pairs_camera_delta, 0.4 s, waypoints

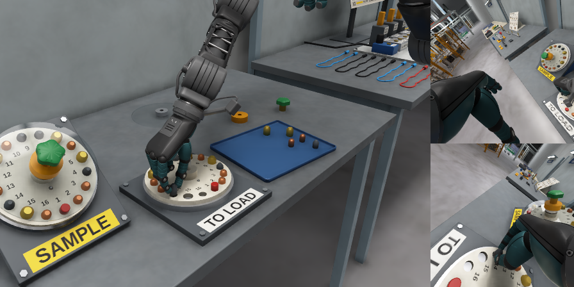R -87 83 789, -2 88 47, -69 33 -65, 4, tips 15 32 124, 16 58 126, 7 46 63, -10 43 56. L 156 -210 554, -1 88 47, 68 -34 65, 96, tips 15 12 123, 21 -106 124, 4 -106 125, -13 -107 122. Base. Camera 507, 1 -88 -47

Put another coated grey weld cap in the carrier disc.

R: position x=+0 y=+6 z=+4 grip=-4 thumb thumb_x=+1 thumb_y=+12 thumb_z=-3 index index_x=+2 index_y=-12 index_z=-4 middle middle_x=+0 middle_y=+0 middle_z=+0 ring ring_x=+0 ring_y=-1 ring_z=+1 | L: position x=+0 y=+0 z=+0
